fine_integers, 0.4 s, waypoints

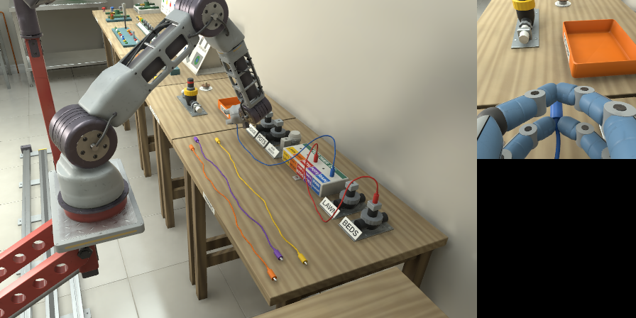R 809 362 938, 7 87 -50, 100 -7 1, 0, tips 18 -4 145, 18 5 145, -18 8 146, -18 -9 146. Base. Camera 240 -952 1602, 35 78 -51, 92 -40 2
80935,36230,93795,-16463,-15413,-9699,0,1842,-364,14507,1842,510,14504,-1842,816,14638,-1842,-864,14649,0,0,0

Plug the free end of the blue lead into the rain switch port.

82672,34475,99423,-15885,-19834,-6032,31,1842,2935,12062,1842,-3936,10637,-1842,-3951,10532,-1842,3937,10521,-2,60,0
